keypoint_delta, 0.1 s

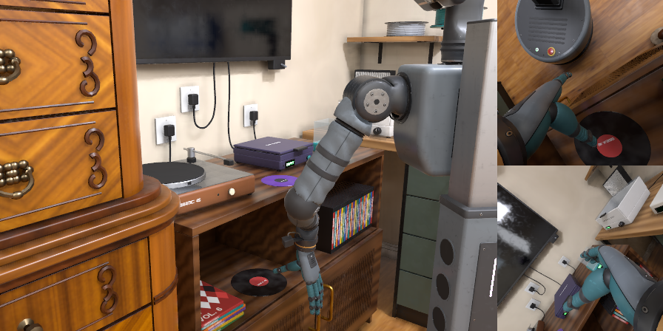R 501 165 1444, -100 2 8, 8 -1 100, 96, tips 15 -12 123, 21 106 124, 4 106 125, -13 107 122, -28 104 102. L 118 677 1211, -52 76 38, -61 -64 47, 96, tips 15 12 123, 27 -143 97, 4 -153 102, -18 -145 97, -38 -123 85. Camera 1140, 0 25 97, 100 0 0

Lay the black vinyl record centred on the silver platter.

R500500500500500500500500500 L489507502505498508501500505t500500500i500499499m500500500r500500500l500500500
